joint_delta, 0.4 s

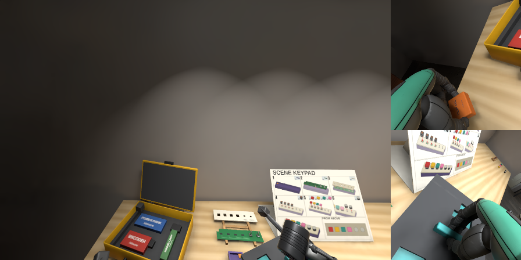R joints -23 57 5 134 17 -111 111, 293 -409 900, 0 -1 -100, 8 -100 1, 9, tips 15 33 124, 24 56 125, 6 57 125, -10 42 56, -22 42 51. L joints 87 65 -116 131 30 -83 116, 389 250 888, 1 2 -100, -82 -58 -2, 26, tips 15 -16 124, 15 -70 125, 6 -44 64, -10 -40 57, -22 -41 52. Torso joints 320. Base. Camera 116 -24 1423, 93 -25 -28, -25 -97 1

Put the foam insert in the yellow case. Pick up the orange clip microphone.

R795511197507506457484491t501512496i498494497m500495498r499501499l500500500 L539627477535465719204485t501486498i502514497m500499498r499499499l500499499 B500500500
